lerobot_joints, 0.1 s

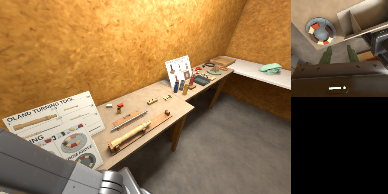R joints -50 36 52 12 101 67, 424 406 321, -25 1 -97, -26 -96 6, 44. Torso joints 453. Base. Camera -100 -51 689, 63 -49 -60, -61 -79 0
{"j1.pos": -50.2, "j2.pos": 36.5, "j3.pos": 51.6, "j4.pos": 11.6, "j5.pos": 100.7, "j6.pos": 66.9, "grip.pos": 40, "t1.pos": 453.2, "forward.pos": 0.0, "left.pos": 0.0, "turn_left.pos": 0.0}

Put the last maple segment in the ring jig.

{"j1.pos": -45.5, "j2.pos": 33.2, "j3.pos": 56.2, "j4.pos": 10.3, "j5.pos": 99.0, "j6.pos": 68.4, "grip.pos": 40, "t1.pos": 453.1, "forward.pos": 0.0, "left.pos": 0.1, "turn_left.pos": 0.0}
